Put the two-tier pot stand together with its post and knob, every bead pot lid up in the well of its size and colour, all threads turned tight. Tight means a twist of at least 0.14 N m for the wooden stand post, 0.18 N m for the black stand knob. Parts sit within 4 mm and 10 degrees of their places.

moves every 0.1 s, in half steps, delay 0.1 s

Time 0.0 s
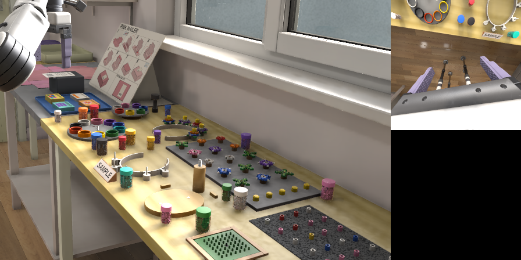C518 R410562558499600500579501438110e411546479

hold
R500496500
R500486500e500486500
R500472500e500472500
R500460500e500460500
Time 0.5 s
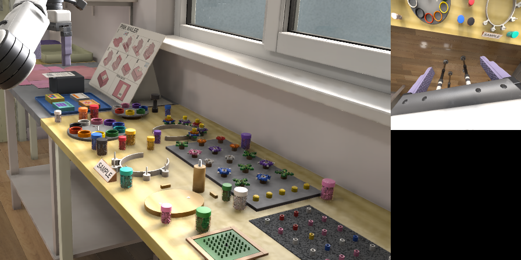C518 R410558558499600500579501438110e411543479

R500452500e499456502
R500452500e500456503
R500454500e500456503
R500456500e500456500
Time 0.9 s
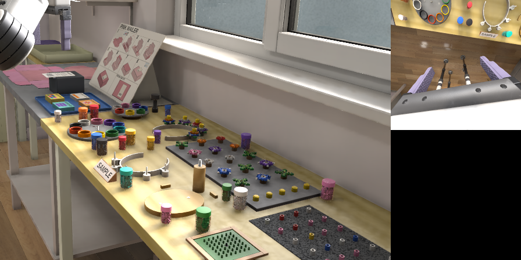C518 R410548558499600500579501438110e411534480

R500458500e500456500
R500458500e500458500
R500460500e500460500
R500460500e500460500
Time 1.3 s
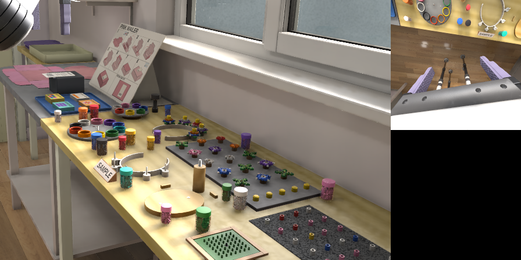C518 R410539558499600500579501438110e410524480

R500460500e500460500
R500460500e500460500
R500462500e500460500
R500462500e500460500
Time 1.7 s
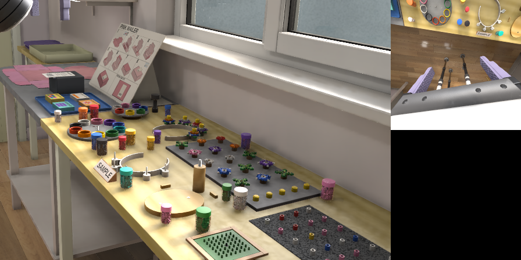C518 R410530558499600500579501438110e410516480

R500464500e501462498
R500472500e501464496
R500484500
hold
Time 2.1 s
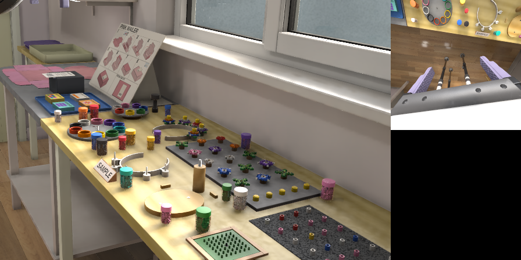C518 R410525558499600500579501438110e411509479

hold
hold
hold
R501500498
R508510493e489492486
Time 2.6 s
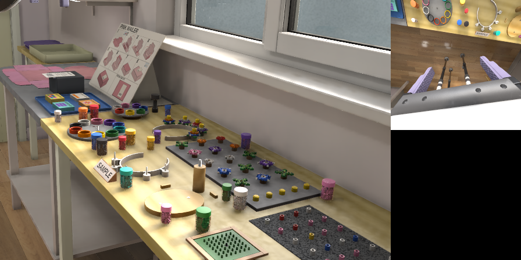C518 R410525558499600500579501438110e411509479

R517522485e480492471
R530540475e473496457
R543558466500500500460e472510449
R552570455500500500460e477530448
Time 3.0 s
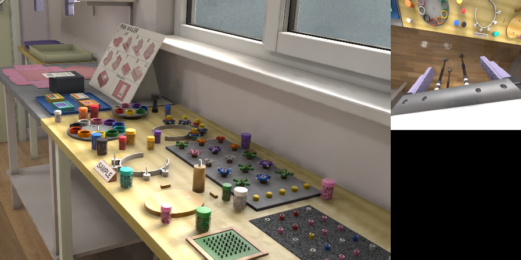C518 R417535552499600500579501438110e406509471

R559578450500500500460e473528447
R563580448500500500460e475530451
R561580447498500499460e481538456
R560582448498500499468e476526460
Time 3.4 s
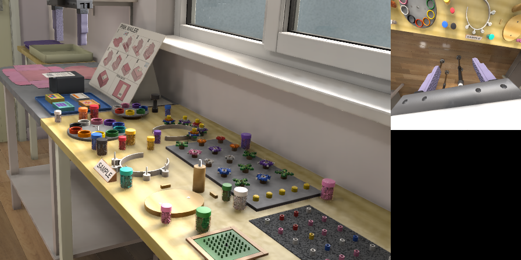C518 R429550542499600500579501438070e401516461

R561582449e476522466
R561580447e485536470
R561580447e493550474
R561580449e495548478
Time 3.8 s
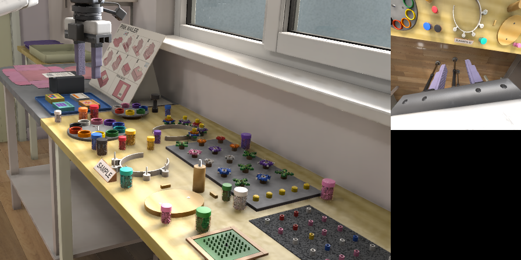C518 R442567531499600500579501438044e398524454

R561580449e497548482
R561582449e497546485
R560582448e497546487
R559582450500500497500e501544493
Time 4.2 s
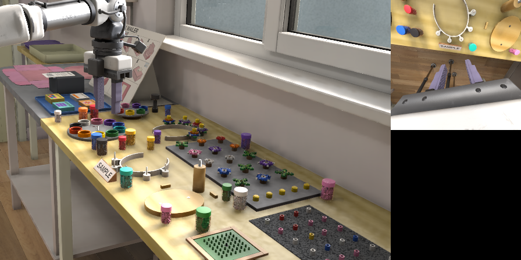C518 R454585520499600500579501438044e398534452

R556580453e503542497
R546572462
R531562474
R516546487
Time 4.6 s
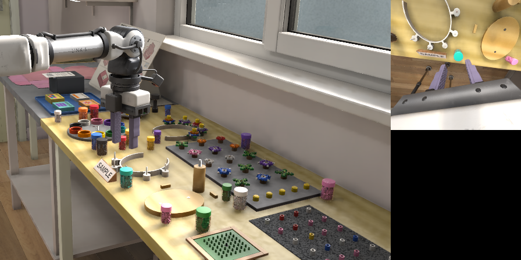C518 R464601512500600500579500438044e398543451

R505534497
R502520501
R500514500
hold
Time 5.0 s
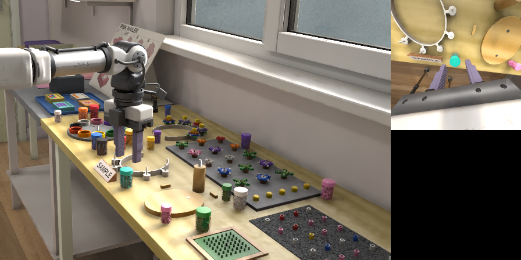C518 R465606512500600500579500438044e398546451

R500502500
hold
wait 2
R497508500
R494518501
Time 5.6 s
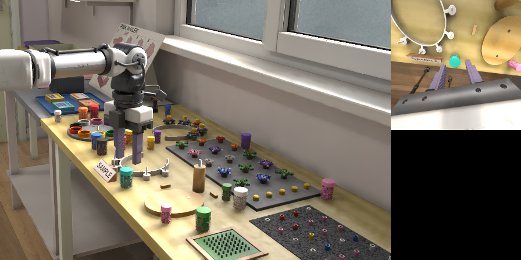C518 R464608512500600500579500438044e398546451

R494530501
R497536500e498508499
R498536499e498508499
R500530500
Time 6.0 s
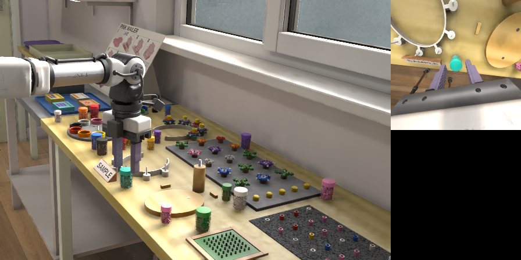C518 R464614512500600500579500438044e398548451

R500522500
R500512500
R500506500
hold
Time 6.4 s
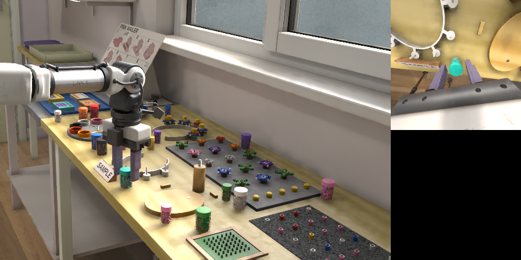C518 R464617512500600500579500438044e398550451

hold
R500500500500500500480
hold
hold
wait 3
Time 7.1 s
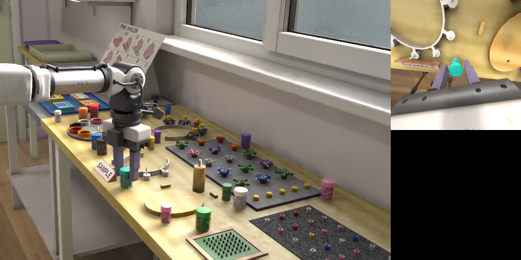C518 R464617512500600500579500438030e398551451

hold
hold
R500488500
R499472502
R498452509
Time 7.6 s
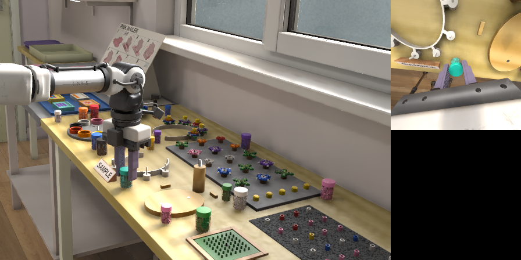C518 R464616512500600500579500438029e398549451

R495442522
R490448554e522470520
R486462581e535478533
R482476599e545484546
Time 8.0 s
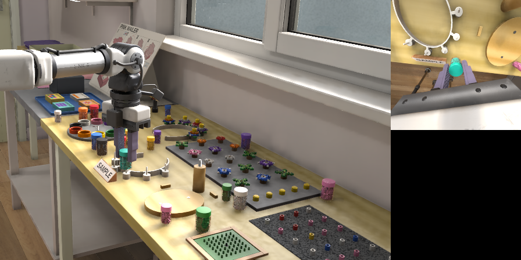C518 R462605520500600500579500438029e402544455

R480490605e545490549
R479494606
R480496607
R480498607
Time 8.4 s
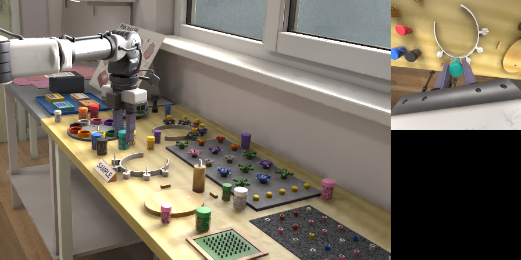C518 R458602542500600499579499438029e412543467

R481498606e545496572
R481496606e541492574
R481496606e538500577
R479498606e534502579
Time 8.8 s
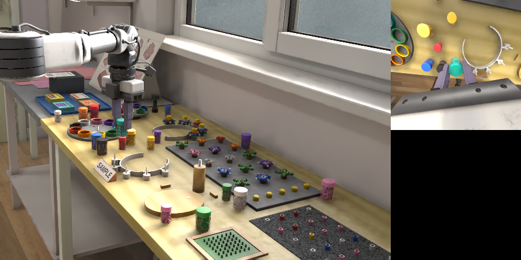C518 R454602564500600499579499438029e422542483

R479498606e530498584
R480496607e527498591
R481496606e521498589
R480500605503500500500e517500593
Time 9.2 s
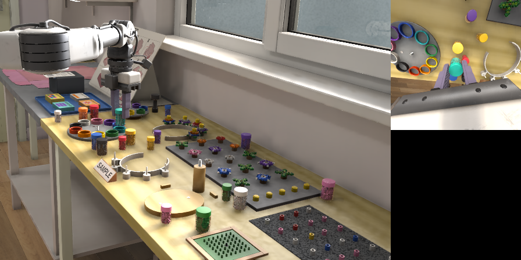C518 R449601590500600499579499438029e427542503

R481502600
R485512583
R488522562
R494526533
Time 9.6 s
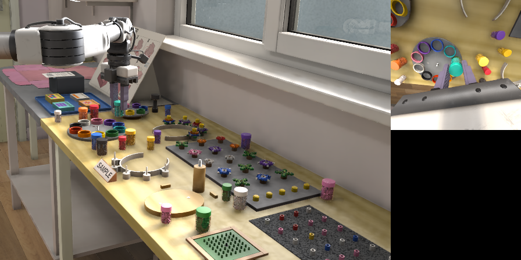C518 R446603606500600500579500438029e429544519

R498526512
R500520500
R500512500
R501506498
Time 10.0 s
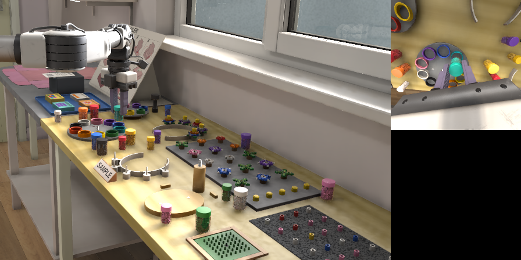C518 R446608609500600500579500438029e429546520

R501504498
hold
hold
hold
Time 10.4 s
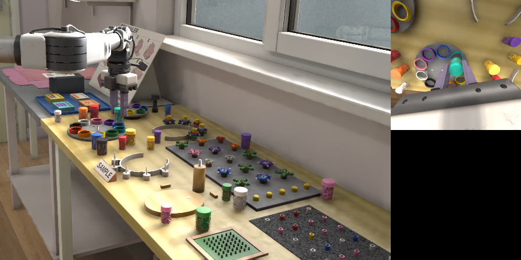C518 R446608609500600500579500438029e429547520

R500508500
R501518498499500502500e502504501
R504522498e500504500
R504522498
R501520498
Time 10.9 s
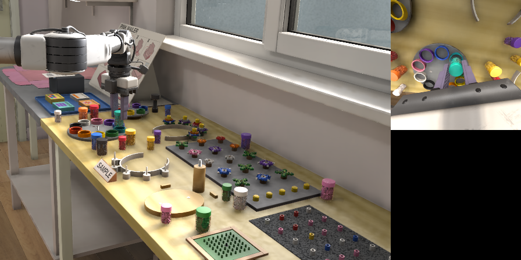C518 R446612608499600500579500438029e429548520

R500520500
R500516500
R500510500502500501510
hold
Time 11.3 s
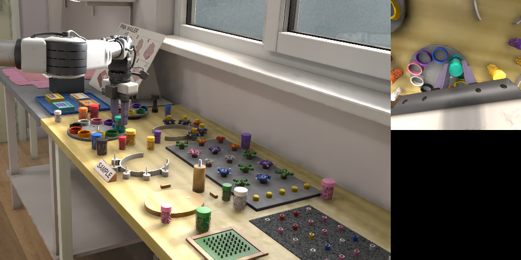C518 R446615608499600500579500438029e429550520

hold
hold
hold
hold
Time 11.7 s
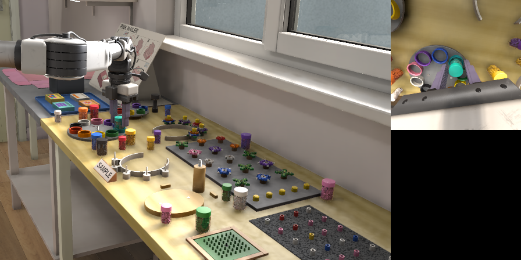C518 R446616608499600500579501438039e429550520

hold
hold
R500488500
R500474500
R501456498
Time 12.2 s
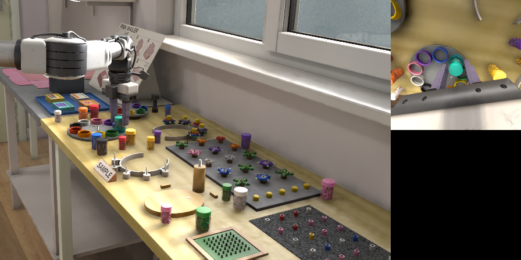C518 R446613608499600500579501438039e429549520

R504444495500500500505e500466497
R507442485
R513450472
R521466455
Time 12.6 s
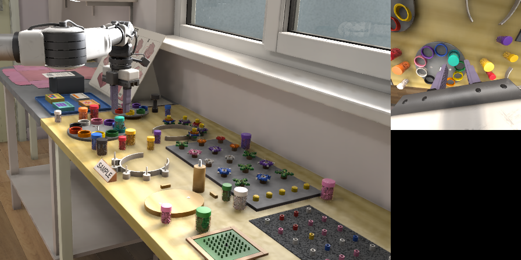C518 R448601604499600500579501438044e429543517

R529482441
R534498430e496496445
R536510424e492500437
R531522433
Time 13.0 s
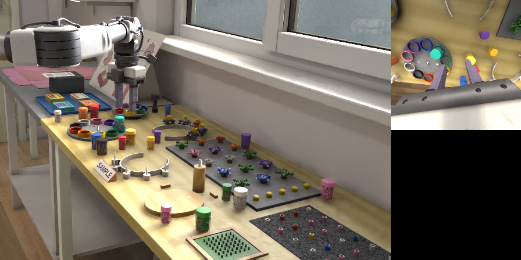C518 R455601591499600500579501438044e428542505

R522530451497498500500
R511532473
R505528491500500500500
R501520498
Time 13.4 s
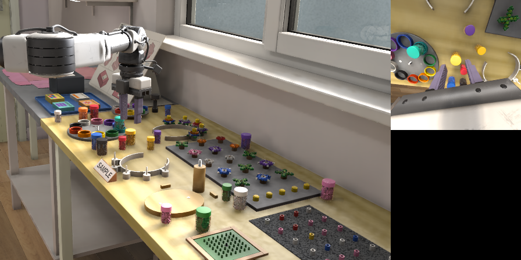C518 R458607584499600500579501439044e427546500

R500514500
R500508500
hold
hold
